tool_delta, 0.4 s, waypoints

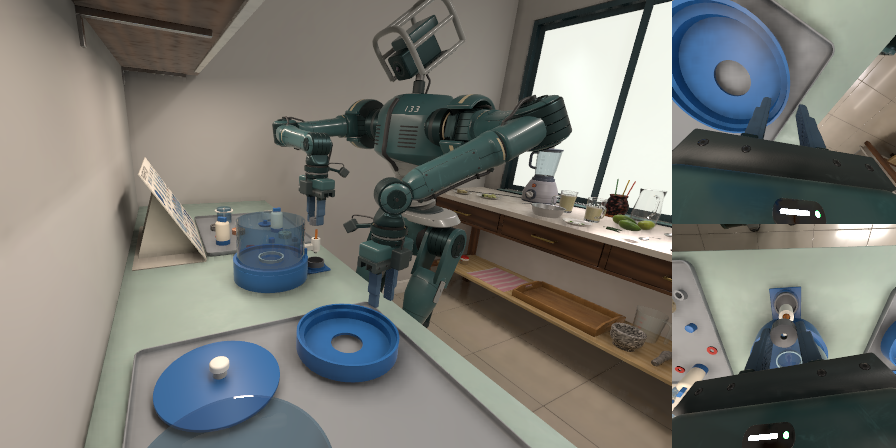R -45 254 896, 1 100 1, 63 0 -78, 33. L 111 322 588, 0 100 0, 74 0 67, 36. Base. Camera 407, 2 28 96, 100 -6 0

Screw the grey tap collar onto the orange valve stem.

R499505509500500500467 L500500500 B500500500
